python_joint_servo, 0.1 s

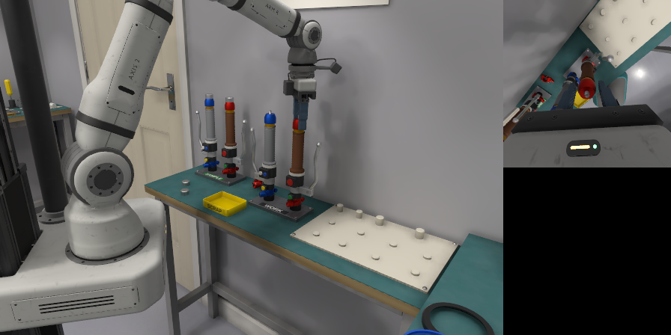R joints -24 20 94 1 66 26, 541 212 263, -1 1 -100, -5 -100 -1, 43. Torso joints 419. Camera 223 -719 499, 18 92 -35, 98 -20 0
arm.servo_j([-0.412, 0.353, 1.647, 0.009, 1.144, 0.461])
arm.gripper.move(0.043)
torso.move(0.419)

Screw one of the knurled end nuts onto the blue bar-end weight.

arm.servo_j([-0.412, 0.350, 1.641, 0.009, 1.152, 0.461])
